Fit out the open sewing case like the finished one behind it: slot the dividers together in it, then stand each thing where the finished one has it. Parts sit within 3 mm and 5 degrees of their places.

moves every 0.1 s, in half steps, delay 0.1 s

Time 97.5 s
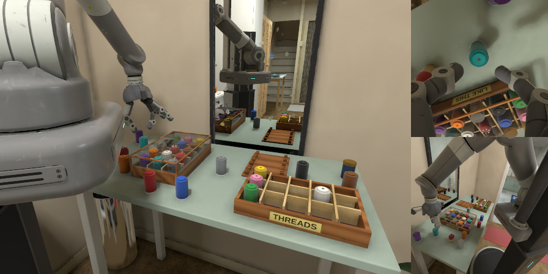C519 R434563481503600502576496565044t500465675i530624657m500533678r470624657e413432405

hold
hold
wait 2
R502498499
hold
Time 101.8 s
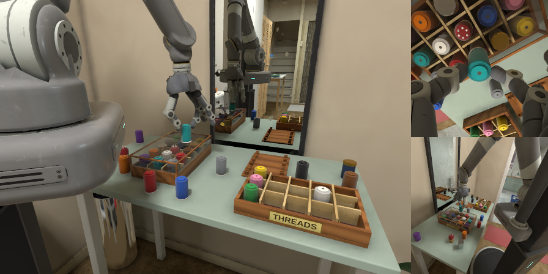C519 R489551439503600503583496555030t500472675i530595676m500525678r470594676e443410385

R590500434500506500500e544496488
R591500432500506500500
R589500433498506500500
R589500433499506498500
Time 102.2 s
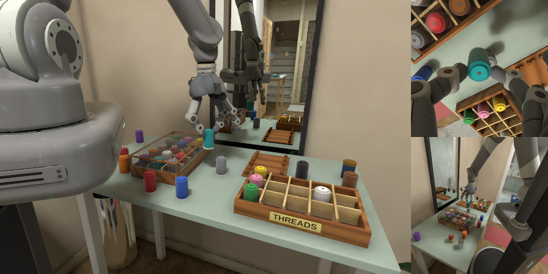C519 R509551425503600502586496551030t500472675i530594676m500525678r470594676e453410383

R589500433500506498500
R589500433500506500500
R589500431498506500500
R589500433499506498500
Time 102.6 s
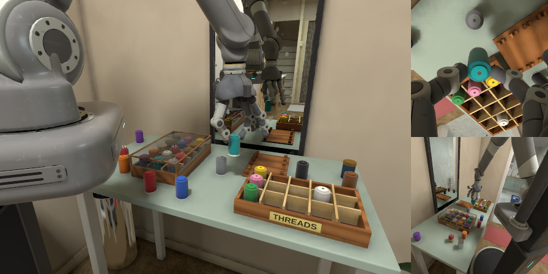C519 R529551410503600502588496547030t500472675i530594676m500525678r470594676e465411380

R589500433500506498500m500482494
R590500434500506500500e553518494
R589500431500506500500e554522497
R589500433500506500500
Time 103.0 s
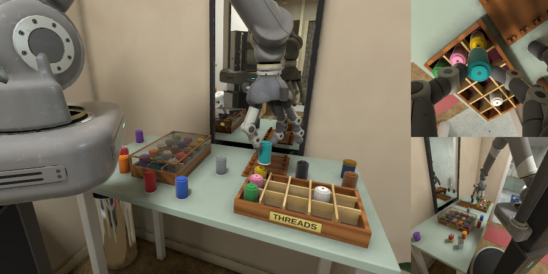C519 R549551395503600502590496544030t500472675i530594676m500525678r470594676e477415379

R589500433500506498500
R589500433500506498500
R589500433500506498500
R586500435499508498500
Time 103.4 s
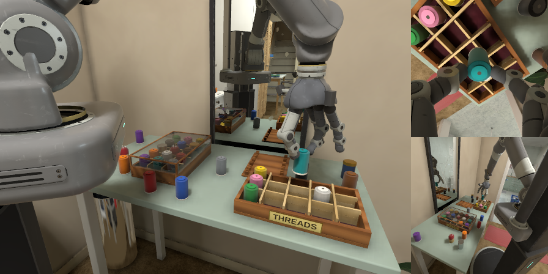C519 R568551380504600502592496539030t500472675i530594676m500525678r470594676e491421375

R586500435498508500500
R568508449
R543524467500502498500
R518524486
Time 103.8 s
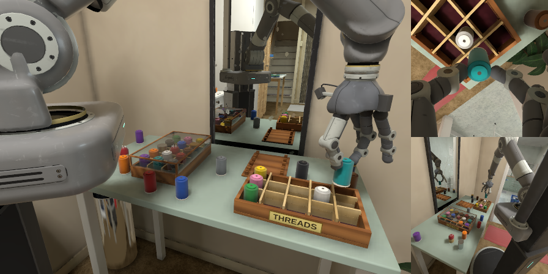C519 R585553368503600501593497535030t500472675i530594676m500525678r470594676e502428372

R505512497
R500502500
R498500500500500500500
hold
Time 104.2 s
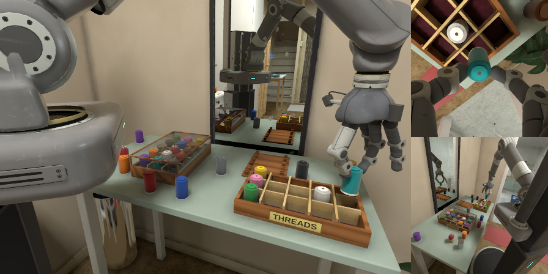C519 R586555367504600501593496535030t500472675i530594676m500525678r470594676e503429372

hold
R500520498502500500500
R501544496e520524503
R503560497502500500500e525532506
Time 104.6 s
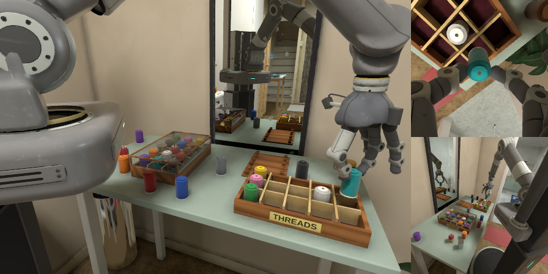C519 R586560366504600502594496535030t500472675i530594676m500525678r470594676e505432372

R502564500
R500550500
R499534498t500509498m500486496
R498518500t500503499m500495499
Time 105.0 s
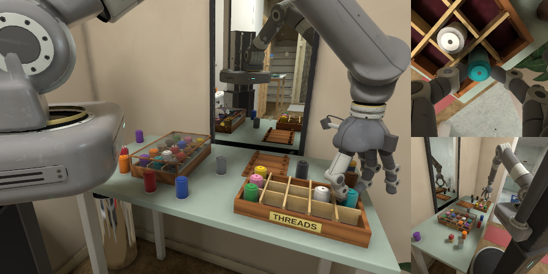C519 R587571366503600502594496535030t500472675i530594676m500525678r470594676e510438372

R500508502t500499500m500501500
Rt500498500m500502500
R500502500t500497500m500503500
Rt500496500m500504500
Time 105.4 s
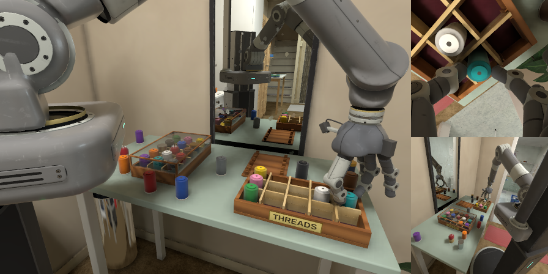C519 R587572366504600503594496535036t500469676i530594676m500528678r470594676e510438372

Rt500494500i500514493m500505500r500515492
Rt500496500i500517491r500517491
Rt500498500i500521488r500517490
R502480500i500515490r500516489
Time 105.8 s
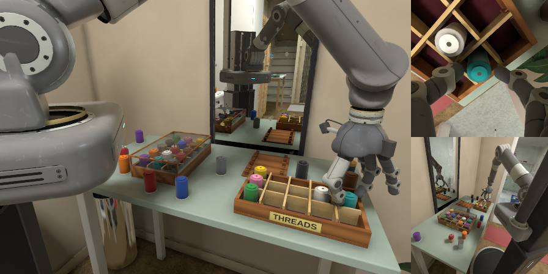C519 R587572366504600503594496535044t500465676i530613666m500532678r470611667e510438372

R503452503i500512491m500501500r500514489
R513440522500502500500i500509493r500511491
R529448548500504500500i500507495r500506495
R546470571498506501500
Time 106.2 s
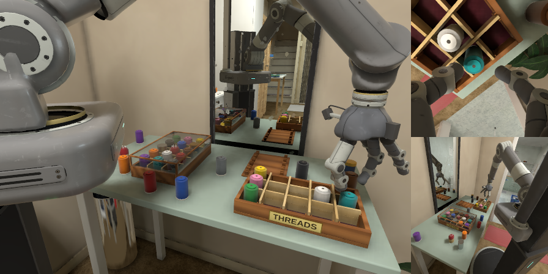C519 R590561371504600503594495534045t500465676i530624658m500533678r470623658e507435374

R552494583498506501500r500502499
R554510583500506500500
R553512579500506498500i500502498
R544510564500506498500i500502498
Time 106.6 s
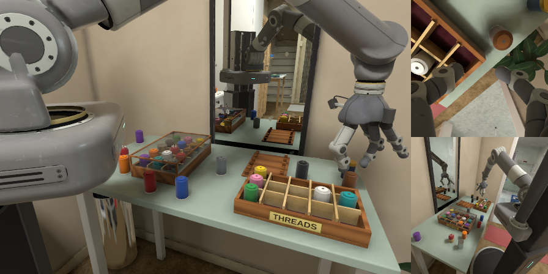C519 R602562389503600501596496529045t500465676i530623659m500533678r470625657e512448381

R531506549500504498500e511544521
R518502527500502498500
R506502510i500503497
hold
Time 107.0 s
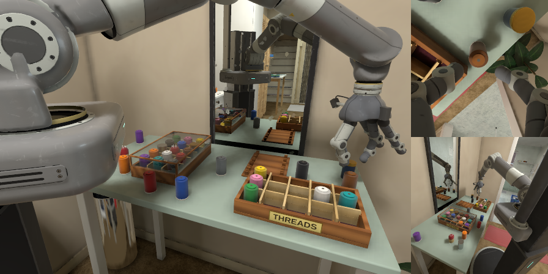C519 R606563396504600501596496527045t500465676i530623659m500533678r470625657e513454384

hold
R500504500
R500524500
R500546498
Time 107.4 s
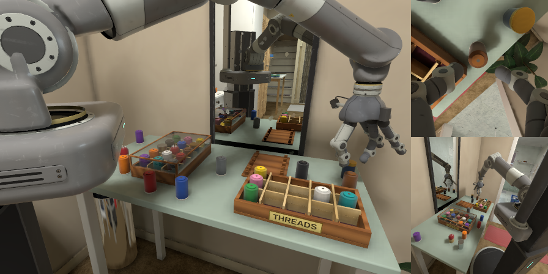C519 R606565396504600501596496527045t500465676i530623659m500533678r470625657e514455384

R499550498
R500540500t500504500i500502498m500496500
R500522500m500495500
R500508500t500504500
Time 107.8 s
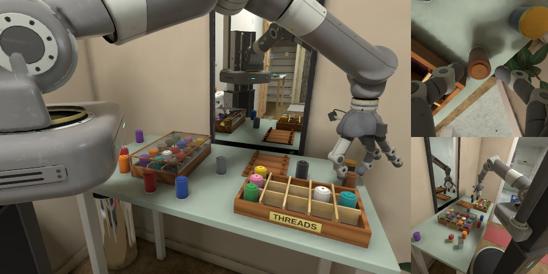C519 R606574396504600501596496527040t500467676i530622660m500530678r470625657e516460384

Rt500504500m500495500
Rt500504500m500496500
R500500500t500504500
Rt500507498i500501499m500488496r500498502
R500496500t500515495i500498502m500475491r500494505
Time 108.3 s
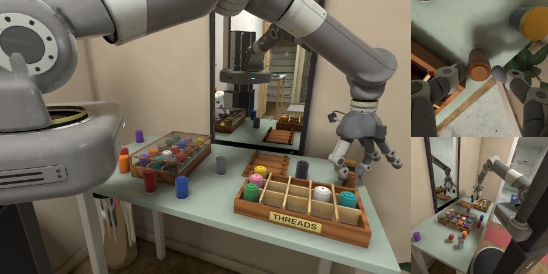C519 R606574396504600501596496527032t500471676i530621660m500526678r470624658e516460384

R498474500t500518494i500494505m500471488r500491508
R494446499t500517494i500492506m500474490r500491507
R480424497i500491507r500492506
R462420495t500516495i500493505m500476491r500492506
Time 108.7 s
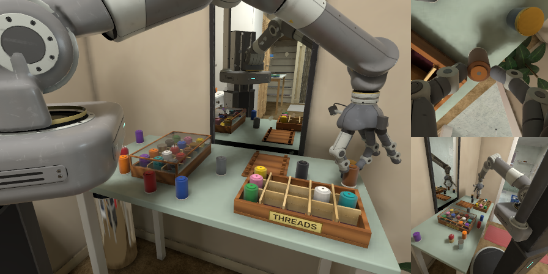C519 R604564396505600501596495527030t500471675i530614666m500525677r470615665e512452384

R440434491500496500500t500515495i500493504m500477492r500492505
R420456489500494502500i500496502m500478492r500492505
R408480488500494502500t500514496i500496503e439432504
R404498487498492501500i500493504r500493504e439442504
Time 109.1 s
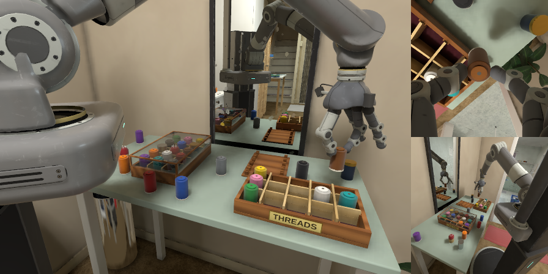C519 R588553393505600502595495530030t500471675i530607670m500525678r470606671e500435384

R409506486498494501500i500494504m500479493r500494503e447450499
R417506488500494502500i500501499r500494503e454456495
R434504490r500496502
R456504493500498502500r500496502
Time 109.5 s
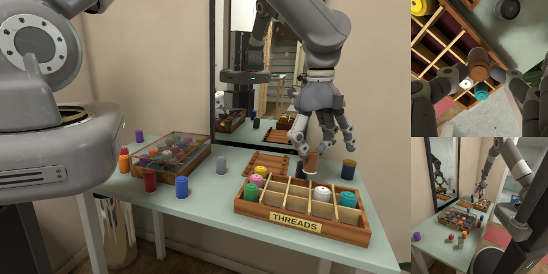C519 R570555391505600502594495535030t500472675i530601675m500525678r470599674e489425382

R478502497
Rt500513496m500480493r500497501
hold
Rt500512496m500481493r500498501
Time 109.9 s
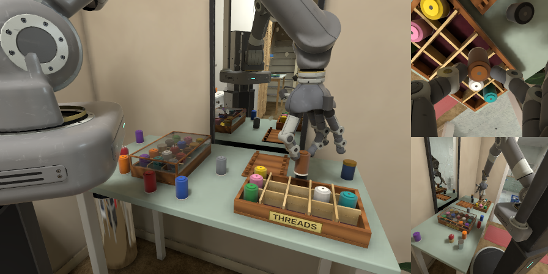C519 R567555390504600502594495535030t500472675i530603674m500525678r470596676e488423382

R500504500
R500522500r500499500
R500542500498500501500
R500558498
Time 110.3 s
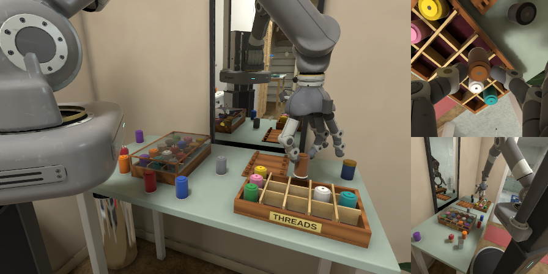C519 R567560390504600501594496535030t500471675i530603673m500525678r470594676e490426384

R502562500
R500552500
R500534500500500498500t500510497i500504498m500485495
R500518500t500503499i500501499m500495499
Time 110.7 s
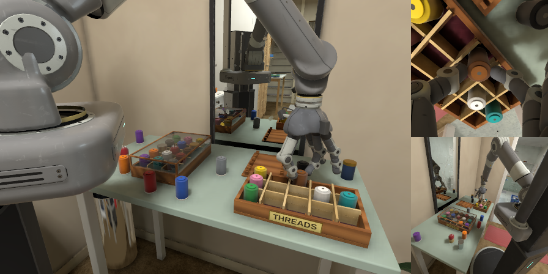C519 R567571390504600500594497535031t500471675i530603673m500525678r470594676e495432386

R498508500t500499500i500499500m500501500
Rt500498500i500499501m500502500
R500500500t500497500m500503500
Rt500496500m500504500
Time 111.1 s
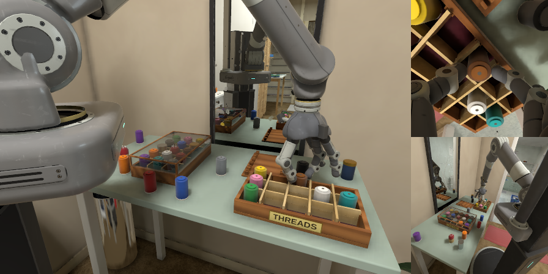C519 R567572390504600501594496535035t500469675i530604673m500528678r470594676e495432386

Rt500494500i500510493m500505500r500514493
Rt500496500i500511492r500517491
R498488501t500498500i500517487r500521488
R491460504i500512491r500518488
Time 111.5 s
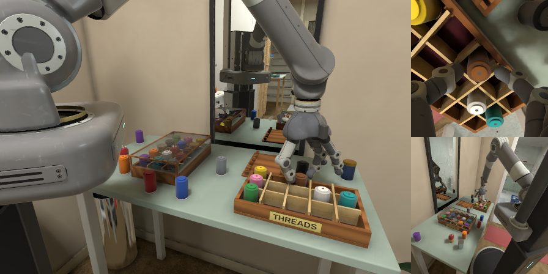C519 R567571391504600501594496535044t500465676i530614666m500533678r470610668e495432386

R475442508500498500500i500511491m500498500r500515489
R445444522500494500500t500504499i500503497m500493498r500506495
R422462534500492500500t500501500i500503497m500498500r500504496e431456504
R408482539500492500500t500505499i500501499m500494498r500501499
